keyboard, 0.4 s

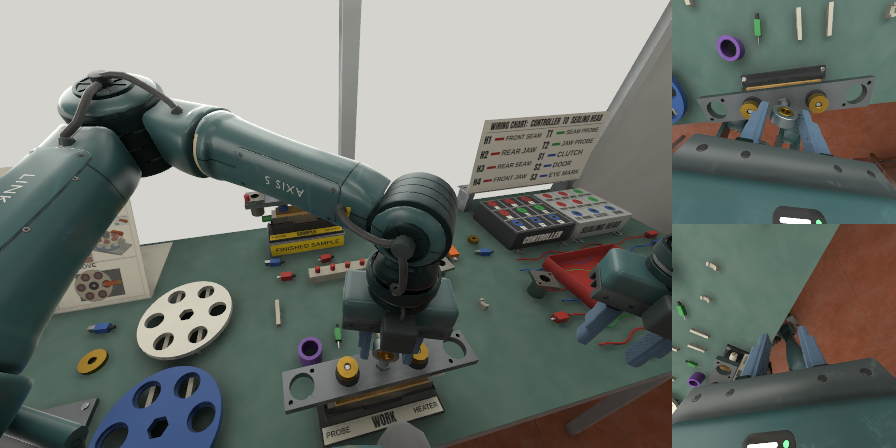R 346 321 177, 0 100 1, 82 1 -58, 39. L 64 335 176, 0 100 0, 99 0 -12, 43. Base. Camera 483, 0 60 80, 100 0 0

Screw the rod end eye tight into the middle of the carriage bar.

L> q49 x40
